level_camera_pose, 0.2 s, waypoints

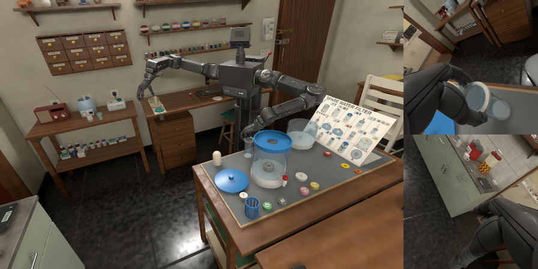R -379 437 1226, -1 100 -1, -62 -1 -78, 81, tips 13 -10 103, 18 89 104, 3 90 105, -11 90 102, -24 88 86. L 244 671 1032, 0 100 0, 93 0 -38, 53, tips 13 -7 105, 20 -73 105, 5 -73 105, -8 -34 53, -17 -33 47. Base. Camera 1570, -3 52 86, 100 7 0
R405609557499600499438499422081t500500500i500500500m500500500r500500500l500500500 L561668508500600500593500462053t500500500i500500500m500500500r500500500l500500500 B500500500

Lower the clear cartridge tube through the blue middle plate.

L561664508500600500593500463039t501482498i499510500m500510499r500500499l500500499
